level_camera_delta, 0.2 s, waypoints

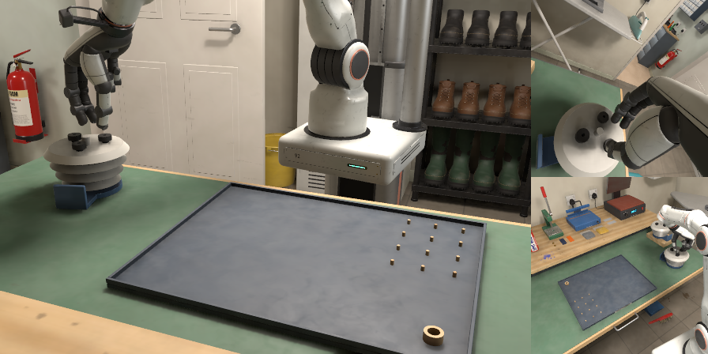R -338 290 1068, 1 100 0, -71 0 70, 34, tips 21 39 176, 33 94 178, 9 95 178, -14 57 93, -30 56 84. Base. Camera 1263, 0 36 93, 100 0 0

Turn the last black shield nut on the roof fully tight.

R494499500499472501499t500500500i500500500m500500500r500500500l500500500 B500500500
